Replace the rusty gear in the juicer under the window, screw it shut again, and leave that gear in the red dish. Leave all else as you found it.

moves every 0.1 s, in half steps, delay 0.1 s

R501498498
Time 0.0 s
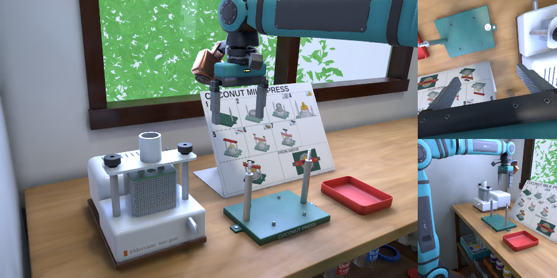C519 R520555438500600500412500453110

R491494488500522500500
R475486475500556500500
R459480459502592501500
R449476448502612501500
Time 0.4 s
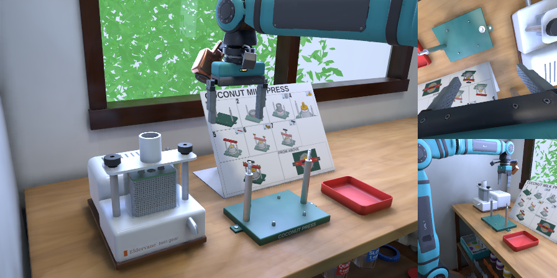C519 R517554435500600500403500475110

R444474444500622500500
R445474442500624500500
R444474444500626500500
R444474444500626500500
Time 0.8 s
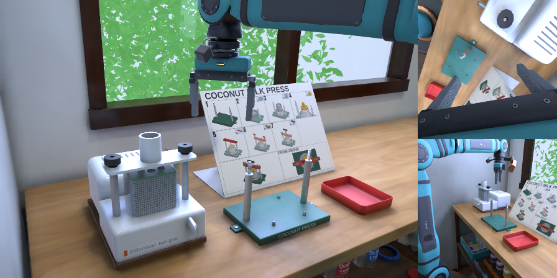C519 R507550426500600500410500544110

R443472443499626502500
R443474443499626502500
R444474444499626502460
R448476446500618500460
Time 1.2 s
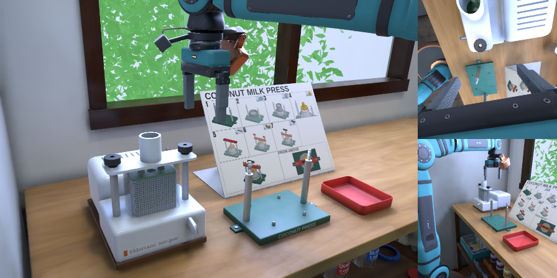C519 R498546417500600500462500592104

R454478451500606500460
R467484465500576500462
hold
R497494494499516502500
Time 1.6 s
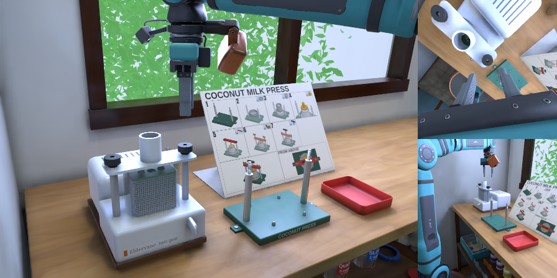C519 R491543410501600501512499599044

hold
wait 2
R503498499
hold
R505496498
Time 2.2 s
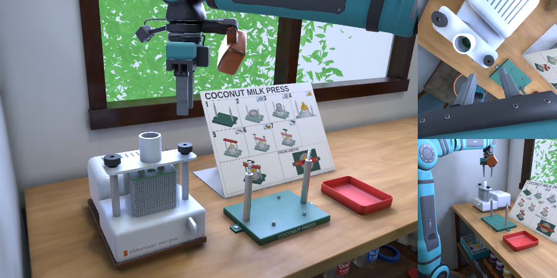C519 R491543410500600500512500599044

hold
hold
hold
R503528504
R502558505
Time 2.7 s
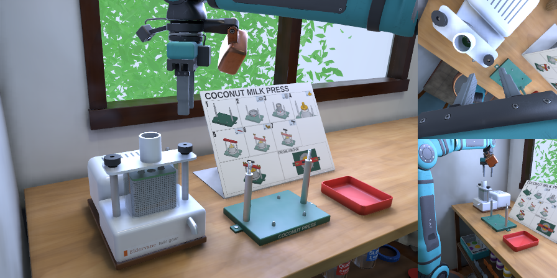C519 R491543410500600500512500599044

R501592507
R502604505
R503594504
R502572501
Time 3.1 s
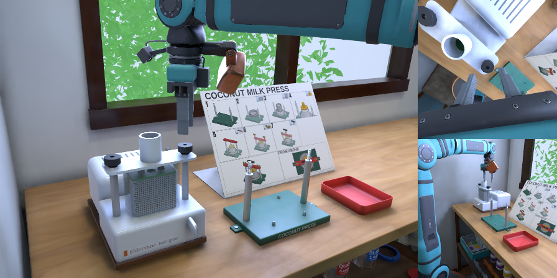C519 R491557412500600500512500599044

R503540499
hold
hold
hold
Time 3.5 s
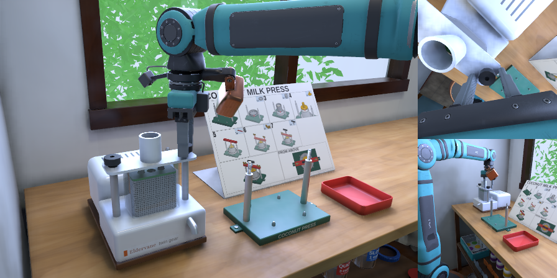C519 R491565412500600500512500599044

R500498500500454500460
R500496500500408500460
R500496500498370499460
R503496499500358500490
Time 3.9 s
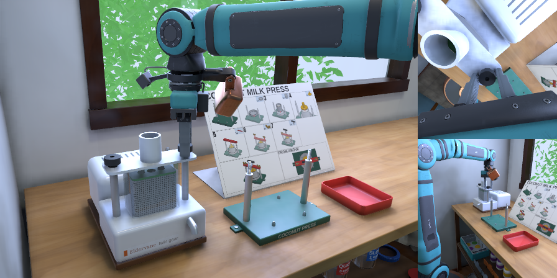C519 R491565412500600500483500599030

R503496499500356500490
R503496499500354500490
R503496499500354500500
R503496499500354500500
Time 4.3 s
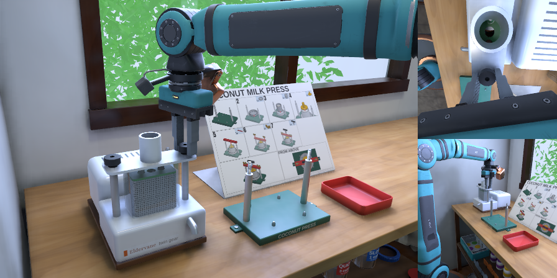C519 R491565412500600500416500554029

R503496499500356500500
R503496499500356500500
R504496497500356500500
R504496497500354500500
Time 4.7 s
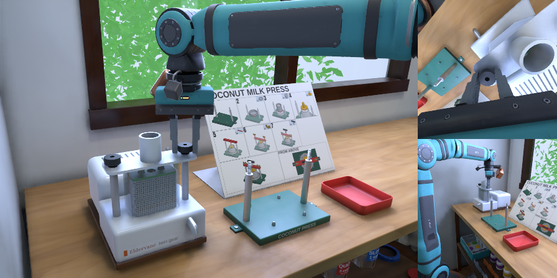C519 R491565412500600500403500475029

R504496497500354500500
R504496497500354500500
R505496498500356500500
R505496498501356498500
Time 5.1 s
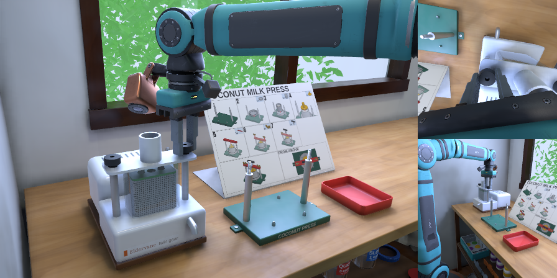C519 R491565412500600500454500411029

R504496500501356498500
R504496500501354498500
R504496500501354498500
R504496500501354498500
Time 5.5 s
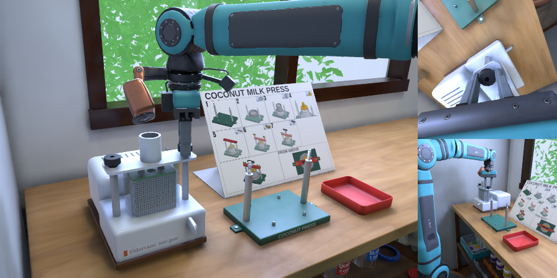C519 R491565411500600500535500406029

R504496500501354498500
R504496500500356500500
R504496500500356500500
R503496502500356500500
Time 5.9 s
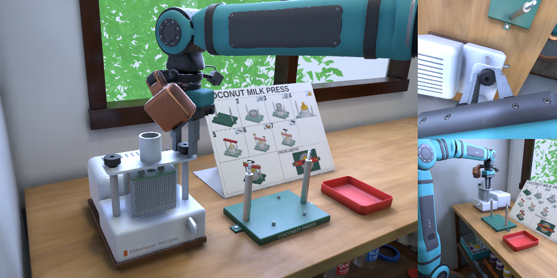C519 R491565411500600499593500463029

R503496502500354500500
R503496502500362500500
R503496502500400500500
hold
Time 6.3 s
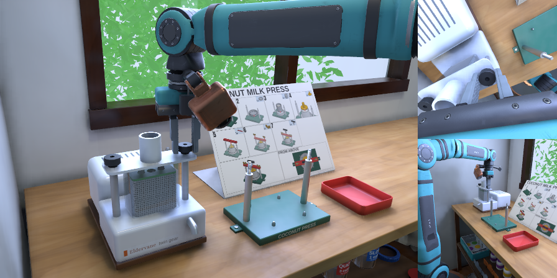C519 R491565411500600499591500542029

hold
hold
R502496501502500501500
hold
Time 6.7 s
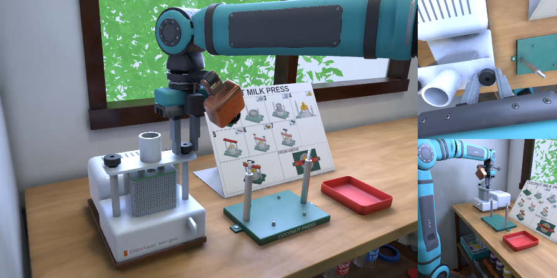C519 R491565411500600499583500555029

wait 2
R502496501502548501510
R502496501502594501500
R503498499502632501500
R503498499500642500500
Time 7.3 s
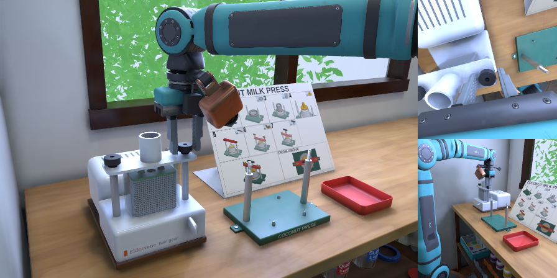C519 R491564412500600500596500528039

R503498499500644500500
R503498499500646500500
R503498499502646501500
R503496499502646501500
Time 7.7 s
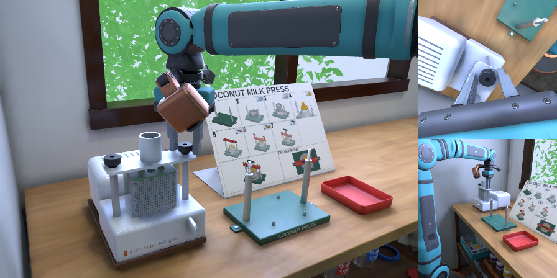C519 R491565412501600500580499439039

R503496499501644503500
R503496499501644503500
R503498499501644503500
R503498499500646500500
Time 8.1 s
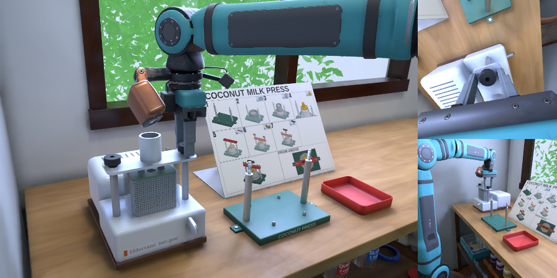C519 R491564412500600500519500402039

R503498499500646500500
R503498499500646500500
R503498499502644501500
R503496499502644501500
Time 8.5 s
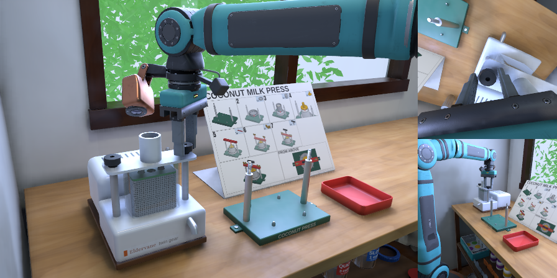C519 R491565412501600500440500420039

R503496499502644501500
R501496498500646500500
R501498498500646500500
R501498498500646500500
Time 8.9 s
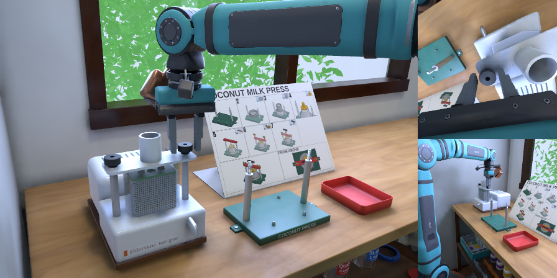C519 R491564412500600500400500491039

R503498499502644501500
R504498497502644501500
R504498497500644500500
R503498499500646500500
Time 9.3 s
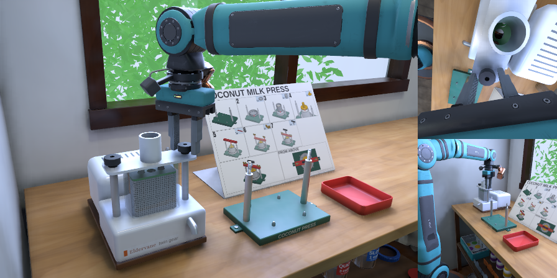C519 R491564412500600500426500567039

R503498499500646500500
R503498499500638500500
R503498499500598500500
R503498499498546499460
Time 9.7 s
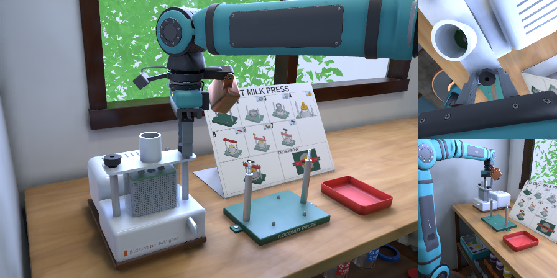C519 R491565412500600500505500600039

R502498501498472499500
R503496499500412500500
R502496501500372500500
R503496499500356500500
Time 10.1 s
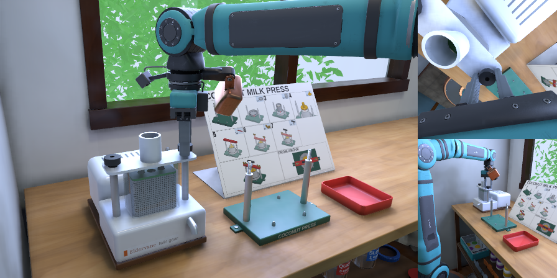C519 R491565412500600500484500599029

R503496499500354500500
R503496499500354500500
R503496499500354500500
R503496499500354500500
